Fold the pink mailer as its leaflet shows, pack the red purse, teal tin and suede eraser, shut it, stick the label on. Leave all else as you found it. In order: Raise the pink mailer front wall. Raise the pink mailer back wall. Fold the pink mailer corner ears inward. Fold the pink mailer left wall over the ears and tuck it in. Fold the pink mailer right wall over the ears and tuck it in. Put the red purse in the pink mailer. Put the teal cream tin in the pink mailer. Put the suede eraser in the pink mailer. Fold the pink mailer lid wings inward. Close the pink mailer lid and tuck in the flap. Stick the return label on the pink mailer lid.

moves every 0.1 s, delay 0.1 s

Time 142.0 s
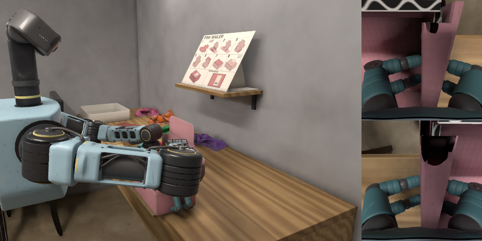C514 R496630467499600500453500588005t519493608i519514608m481514608r481493608e497561391 L471630513500600499453500588005t519515608i519494608m481494608r481514609e403584547

B514500500
L500500500 B527500500
L502501501500500500500 B536500500
B537500500
L500500500 B530500500
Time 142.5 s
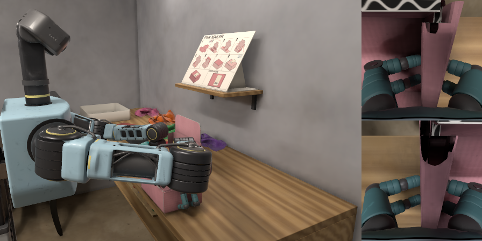C514 R504630471500600500453500588005t519493608i519514608m481514608r481493608e506561396 L479630517500600500453500588005t519515608i519494608m481494608r481514609e411584551

B518500500
hold
hold
hold
hold
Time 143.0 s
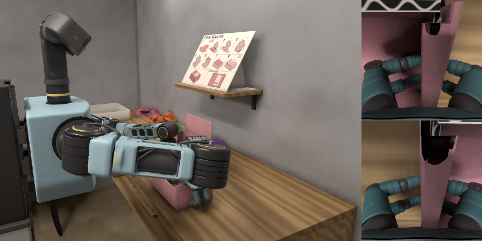C514 R511630475500600500453500588005t519493608i519514608m481514608r481493608e513561400 L486630521500600500453500588005t519515608i519494608m481494608r481514609e418584556

hold
hold
hold
Ri500495497m500495497 L498499499i500504497m500504497
R499501499t500501499i500497499m500497499r500502498 L499501499t500498499i500502499m500502499r500497498
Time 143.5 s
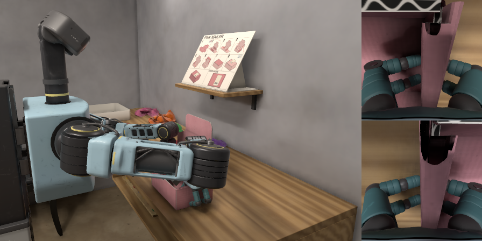C514 R511630475499600500453500588005t519493608i519514608m481514608r481493608e513561400 L487630522500600500453500588005t519515608i519494608m481494608r481514609e418584556

R499503499500501500500t500499500i500501500m500501500r500499500 L499503500t500501500i500499500m500499500r500501500
R498500499t500498500i500502500m500502500r500498500 L499500500t500503500i500498500m500498500r500503500
R498493498t500496500i500504500m500504500r500496500 L499493500t500504500i500496500m500496500r500504500
R498478499500500499500t500486500i500510501m500510501r500486500 L499477499t500510502i500483500m500483500r500510501
R499462499t500483502i500514505m500514505r500483502 L499462500t500510503i500482502m500482502r500510502
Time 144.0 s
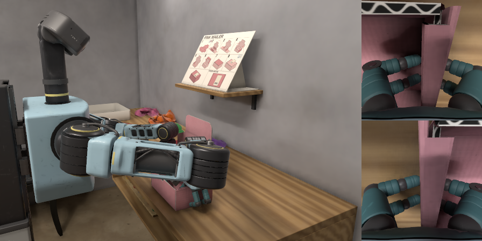C514 R511631475499600500453500588009t519492609i519516609m481516609r481491609e513561400 L486631522500600500453500588009t519517609i519492609m481492609r481517609e418584556

R501450497i500509503m500509503 L498450501t500506501r500507501e508474509
R503445493i500503500m500503500 L496445506t500502500e506461515
R510450479 L488450520e493455522
R517458466i500499499 L481458533i500499500m500499500e479459525
R518471464 L480471535e475471521
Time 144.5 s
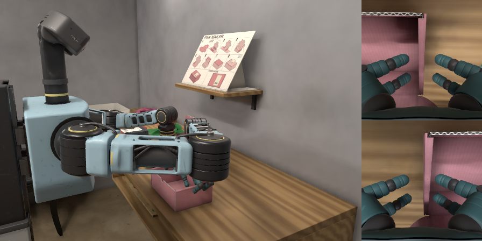C514 R512613473500600500453500588036t519474610i519527611m481527611r481475610e513554396 L486613523500600500454500589036t519526611i519474611m481474611r481526611e420574560

R514482471 L484482528
R508491482 L490491516
L495496508
hold
hold
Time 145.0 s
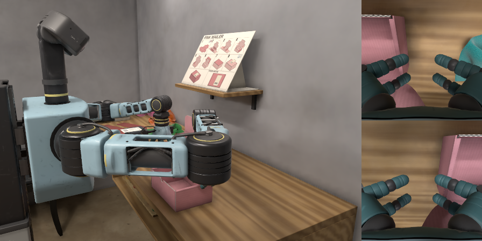C514 R517605463500600500453500588036t519474610i519526611m481526610r481474610e512551386 L480605533500600499453501589036t519526611i519474611m481474611r481526611e412566566

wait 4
R499500498 L498499499
hold
L498498499
hold
hold
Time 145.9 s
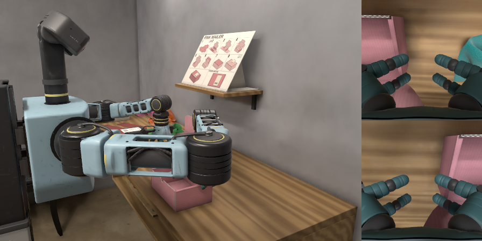C514 R517605463500600500453500588036t519474610i519526611m481526610r481474610e512551386 L480605534500600500453500588036t519526611i519474611m481474611r481526611e412566566

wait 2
Lt500508506i500492506m500493506r500508506
Lt500526514i500471514m500471514r500529514
Lt500546512i500447510m500447510r500553510
Lt500556497i500443498m500443498r500557498
Li500460491r500540491
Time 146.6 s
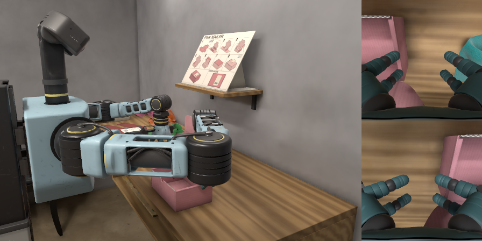C514 R517605463500600500453500588036t519474610i519526611m481526610r481474610e512551386 L480605534500600500453500588087t519552624i519449624m481448624r481551624e412566566

Li500479490m500479489r500521490
Lt500508494i500490493m500491493r500510493
Lr500505496
Li500498498
Rt500492506i500507506m500508506r500492506
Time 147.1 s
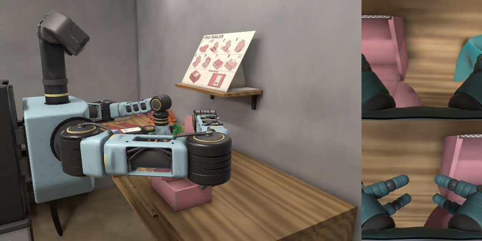C514 R517605463500600500453500588036t519474610i519526611m481526610r481474610e512551386 L480605534500600500453500588112t519593614i519406613m481408615r481594613e412566566

Rt500473514i500529514m500529514r500470514
Rt500454512i500553510m500553510r500446510
Rt500444497i500557498m500557498r500443498
Ri500539491
Ri500522488m500521490r500479489
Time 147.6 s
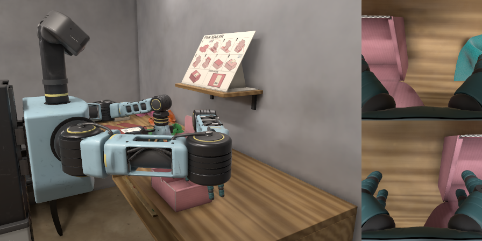C514 R517605463500600500453500588112t519419621i519580622m481579622r481420622e512551386 L480605534500600500453500588112t519593614i519406613m481408615r481595613e412566566

Rt500492494m500510493r500490493
hold
hold
R497498476t500504503i500494504m500494504r500505504 L483500517501496499500t500495504i500505504m500505504r500495504
R495496452t500513509i500487509m500487509r500513509 L467501534502491498500t500494504i500511508m500506504r500489508
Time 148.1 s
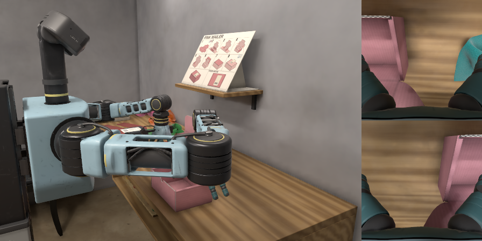C514 R517605462500600500453500588112t519408615i519594614m481593614r481406613e512551386 L480605534500600500453500588112t519593614i519406613m481408615r481594613e412566566

R493494432t500513508i500487508m500487508r500513508 L453501549502488498500i500507505
R491493424t500511507i500487508m500488508r500512507 L447501554502487497500t500495503i500505503m500505503r500496502
R491494422t500509505i500489507m500489507r500511507 L446501556503486498500t500496502i500504502m500504502r500497501
R492495422t500513508i500488508m500488508r500511507 L446502557503486498500t500497502i500503502m500504503r500498501
R493495422t500513506i500488507m500486507r500512508 L446502557503486498500i500502501m500502501r500498501
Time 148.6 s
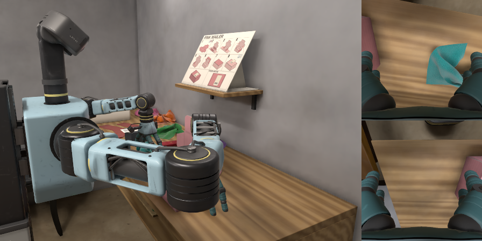C514 R515603437501600501453499588112t519425626i519576625m481576626r481423624e503551363 L462606553504600502440500580112t519584620i519416620m481416620r481585620e390563571

R492494421t500512504i500487505m500486505r500512506 L446501557503486498500
R491494421t500511501i500487502m500487502r500513503 L446501556503486498500
R492494424t500512500i500488500m500487500r500513501 L447501555503486498500
R494496443t500512500i500488500m500489500r500512500 L452501550502487498500
R496498464t500512500i500488500m500489500r500512500e468503484 L460501543502489499500
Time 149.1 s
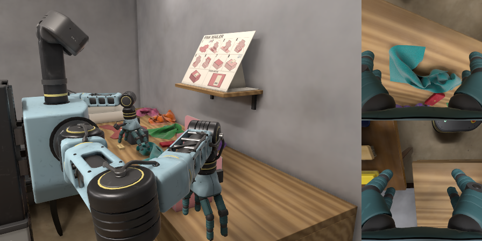C514 R513601410501600501453499588099t519443631i519559631m481558631r481440631e479551340 L444606573506600506427500568112t519583621i519417621m481417621r481583621e364553567

R498499483t500512500i500488500m500488500r500512500 L473500529
Rt500511500i500488500m500489500r500512500 L486500516
Rt500505500i500490500m500490500r500512500
Rt500504500i500495500m500496500r500505500
Rt500502500i500496500m500496500r500505500
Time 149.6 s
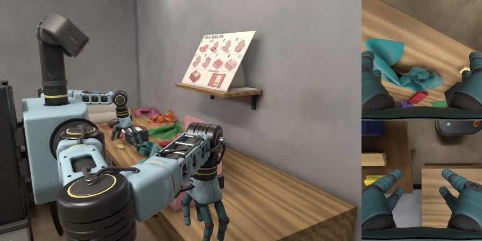C514 R512601401500600500453500588065t519460631i519541631m481541631r481458631e471552336 L433607585506599508421500561112t519583621i519417621m481417620r481583621e355549563

Rt500503500i500496500m500496500r500504500
Rt500501500i500498500m500498500r500503500
B500506496
B501515488
B503527478
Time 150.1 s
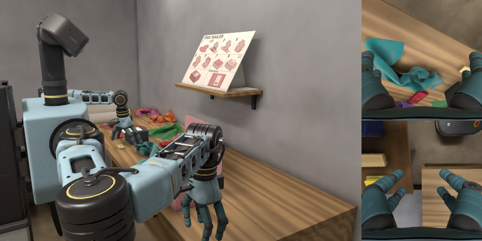C514 R511601400500600500454500589059t519463631i519538631m481538631r481462631e470552336 L434606585506599508421500562112t519583621i519417621m481417620r481583621e355549564

B504538469
B505548462
B506555456
B507560452
B507564449
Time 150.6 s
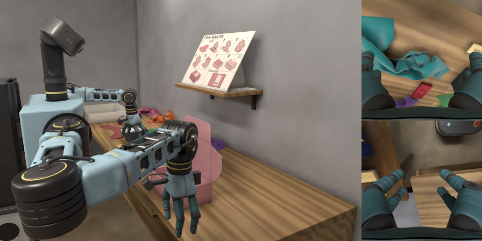C514 R496601409500600500466500594059t519463631i519538631m481538631r481462631e450552349 L443607602507599507430500571112t519583621i519417621m481417620r481583621e362549588

B508566447
B508565447
B508563449
B507559453
B506553457
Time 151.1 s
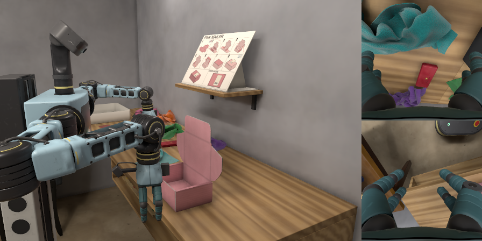C514 R477601424500600500484500599059t519463631i519538631m481538631r481462631e420552373 L461607623508599506445500583112t519583621i519417621m481417620r481583621e379549625

B504544464
B503535471
B502524480
B501513489
hold
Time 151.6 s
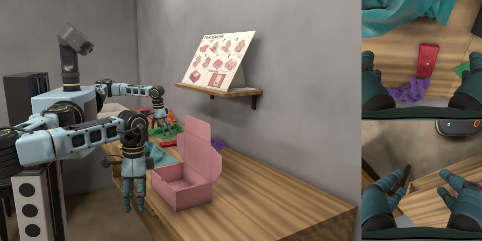C514 R467600434500600500495500600059t519463631i519538631m481538631r481462631e403552392 L474607634509600504454500589112t519583621i519417621m481417620r481583621e394549647

hold
hold
hold
hold
L513514514500503499500t500495503i500506504m500506504r500494504
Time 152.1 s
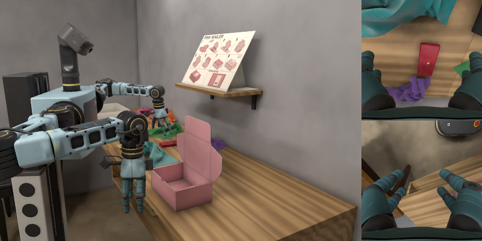C514 R467601433500600500495500600059t519463631i519538631m481538631r481462631e402552392 L474607633509599505454500589112t519583621i519417621m481417620r481583621e394549647

L526527525501507498500t500489507i500512508m500512508r500488508
L534535532501509497500t500489507i500511507
L532534532502509497500t500487507i500514507m500513507r500487507
L522524523t500488505i500513505m500513505r500487505
Lt500489503i500512503m500512503r500488503
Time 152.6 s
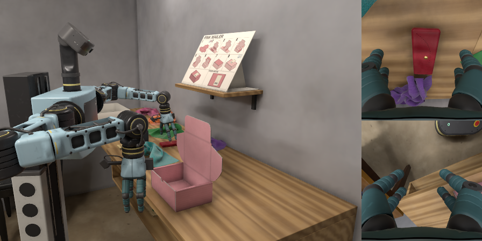C514 R467601434500600500495500600059t519463631i519538631m481538631r481462631e402552392 L483616642511599504461500592112t519571628i519429628m481429628r481571628e401553648

L503505505501501498500t500488501i500512501m500511501r500490501
Lt500488500i500513500m500513500r500487500
Lt500495500i500502500m500503500r500497500
Lt500496500i500508501m500508501r500492501
Lt500497500i500504500m500505500r500495500
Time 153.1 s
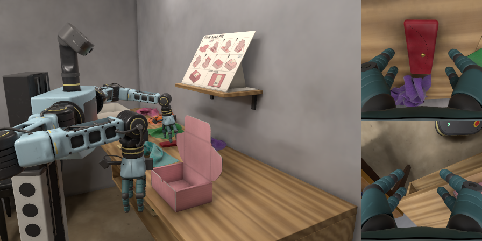C514 R467601433500600500495500600059t519463631i519538631m481538631r481462631e402552392 L485619645513599505464500593092t519553631i519445631m481445631r481555631e402555647

Li500506501m500506501r500494501
L500502499t500492501i500512501m500512501r500488501
L501514500t500498500i500503500m500503500r500497500
L503524501t500494500i500509500m500508500r500492500
L502525502t500503499i500495499m500495499r500505499
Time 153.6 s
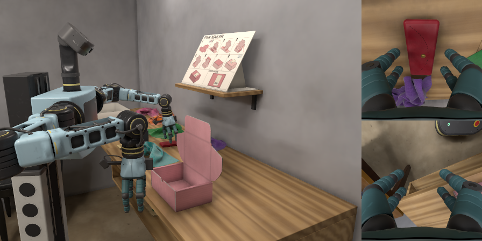C514 R467601433500600500495500600059t519463631i519538631m481538631r481462631e402552392 L486620645513599505464500593075t519547632i519455632m481456632r481545632e403555647

L501518502
hold
hold
hold
hold
Lt500492500i500506500m500506500r500494500
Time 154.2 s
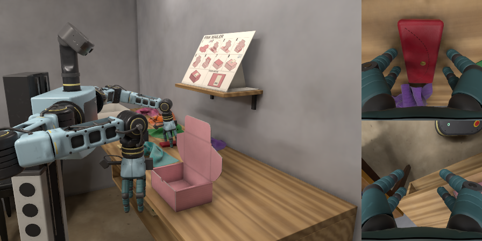C514 R467601433500600500495500600059t519463631i519538631m481538631r481462631e402552392 L487627645513599505464500593082t519549631i519451631m481451631r481549631e404557647

Lt500487500i500511500m500511500r500489500
Lt500487500i500511500m500511500r500489500
Lt500488500i500511500m500511500r500489500
Lt500495500i500512500m500512500r500489500
Lt500495500i500506500m500505500r500495500
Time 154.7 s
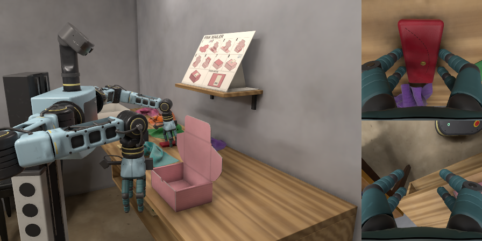C514 R467601433500600500495500600059t519463631i519538631m481538631r481462631e402552392 L487627645513599505464500593056t519534631i519462631m481463631r481537631e404557647

Lt500499500i500500499m500500499r500499500
L499500500t500495499i500506499m500506499r500493499
Lt500491499i500513498m500514498r500486498
Lt500488498i500519497m500519497r500483496
L500497497i500518497
L502486489499500501500
L506474478498499501500i500516497m500516497
L509464462497498502500r500486497
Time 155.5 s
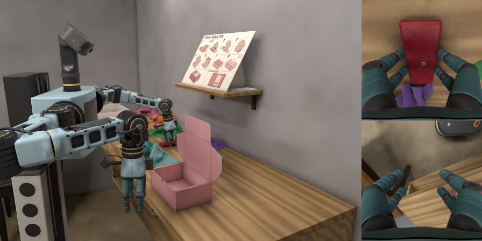C514 R467601434500600500495500600059t519463631i519538631m481538631r481462631e402552392 L487626645513599505464500593049t519531631i519466631m481467631r481532631e405557647

L509461448497498502500
L506465437496498502500
L500472431497498502500
L494479427497498501500
L489485425
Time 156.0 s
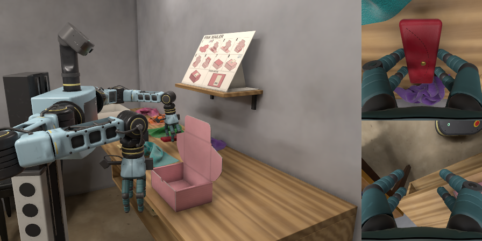C514 R467601433500600500495500600059t519463631i519538631m481538631r481462631e402552392 L490613625510599501461503592049t519531631i519466631m481467631r481532631e410559646

L486488424498499500500e524508493
L484491423498499500500e528509491
L482493423498499500500
L482495423498499500500
L482495424
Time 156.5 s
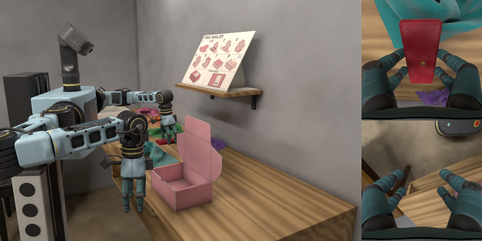C514 R467601433500600500495500600059t519463631i519538631m481538631r481462631e402552392 L486608599510599500459504591049t519531631i519466631m481467631r481532631e420562643

L482496424498499500500
L482496423498499499500
L483495423
L485495423e552510455
L488494423498499499500e552499449
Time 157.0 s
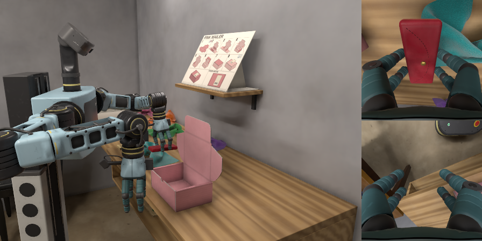C514 R467601433500600500495500600059t519463631i519538631m481538631r481462631e402552392 L478607566511599498458506591049t519531631i519466631m481467631r481532631e438569633

L493493423e550493445
L499493423498499498500e547483441
L508493425e541483438
L516492426498499497500e535483433
L523492428
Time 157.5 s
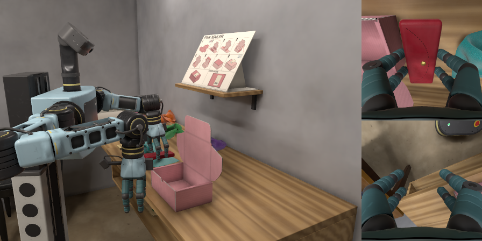C514 R467601433500600500495500600059t519463631i519538631m481538631r481462631e402552392 L477604535512599498457508590049t519531631i519466631m481467631r481532631e458567610

L527492429498498497500
L531493430498498497500
L533494431498498497500
L535494432498498497500
L533494437498499497500
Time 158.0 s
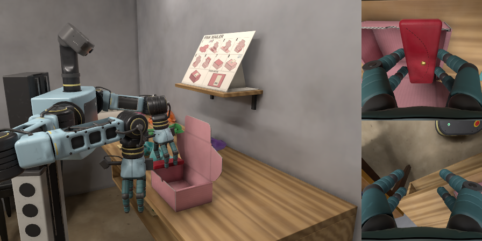C514 R467601433500600500495500600059t519463631i519538631m481538631r481462631e402552392 L487602507515599497455509589049t519531631i519466631m481467631r481532631e466562583

L525495453498499497500
L515497472
L507498488
hold
hold
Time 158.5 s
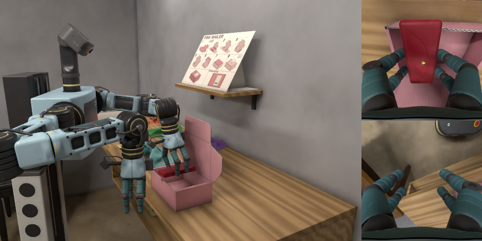C514 R467601433500600500495500600059t519463631i519538631m481538631r481462631e402552392 L496601489517599497454511588049t519531631i519466631m481467631r481532631e465558564

hold
hold
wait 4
L500499502
hold
hold
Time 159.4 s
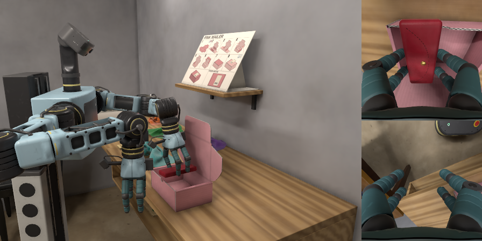C514 R467601433500600500495500600059t519463631i519538631m481538631r481462631e402552392 L497600489518598496454512588049t519531631i519466631m481467631r481532631e465558564

L499499501
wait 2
L509501504
L518505508
L520512508
L515521507
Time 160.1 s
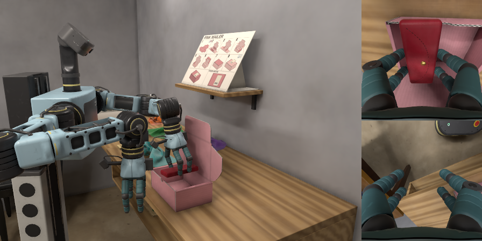C514 R467601433500600500495500600059t519463631i519538631m481538631r481462631e402552392 L499601490518598496454512588049t519531631i519466631m481467631r481532631e465558564

L508532504
L503541502e498516500
L501546502
L500547502
L501540503
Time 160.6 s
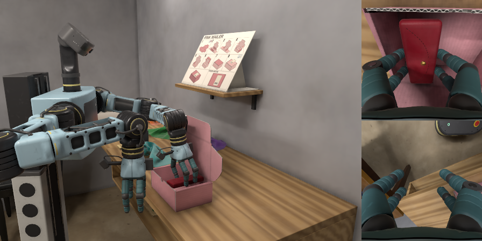C514 R467601433500600500495500600059t519463631i519538631m481538631r481462631e402552392 L504613491518598496454512588049t519531631i519466631m481467631r481532631e464563564

L501530503
L501518502
hold
hold
hold
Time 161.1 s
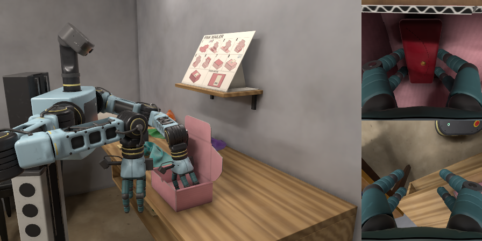C514 R467601433500600500495500600059t519463631i519538631m481538631r481462631e402552392 L505625492518598496454512588049t519531631i519466631m481467631r481532631e463569564

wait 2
Lt500495499i500508499m500508499r500493499
L499499501t500501500i500501500m500499500r500501500
Lt500502500i500498500m500498500r500502500
Lt500504500i500496500m500496500r500504500
Lt500507500i500494500m500495500r500506500
Lt500507500m500495500r500506500
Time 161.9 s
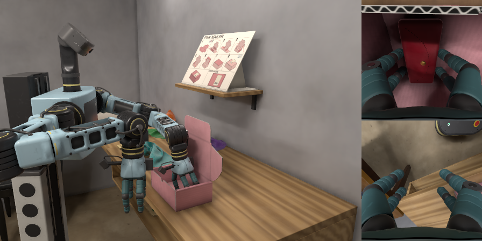C514 R467601433500600500495500600059t519463631i519538631m481538631r481462631e402552392 L505625492518598496454512588056t519534630i519462631m481463631r481535631e463569564

Lt500507501i500498500m500498500r500504500
Lt500505501
Li500501500
L499499501t500503500
L499488501i500501500
L499468501
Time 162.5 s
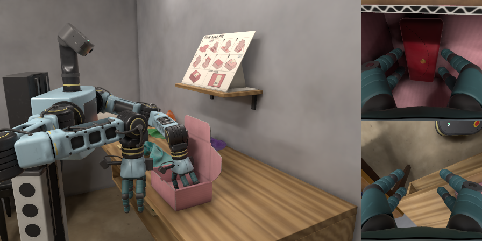C514 R467601433500600500495500600059t519463631i519538631m481538631r481462631e402552392 L505625492518598496454512588064t519541631i519460631m481460631r481540631e463569564

L498449502500501500500t500499500
L496440505500502500500t500497500
L489447517501508500500e507476518
L479463535503518500500
L470480552504527501500
